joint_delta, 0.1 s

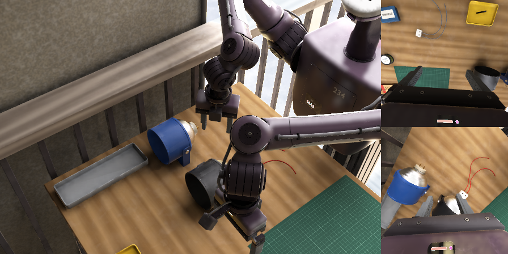R joints 148 30 -125 118 -72 45 123, 392 -147 185, -6 -6 -100, -70 72 0, 58. L joints 137 11 -138 69 -78 55 133, 575 168 237, 0 0 -100, 0 -100 0, 110. Torso joints 621. Base. Camera 921 504 1100, -38 -56 -74, -83 56 0

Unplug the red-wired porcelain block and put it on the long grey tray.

R512456500509515509338500 L501499499499499501499500 T499 B500500500
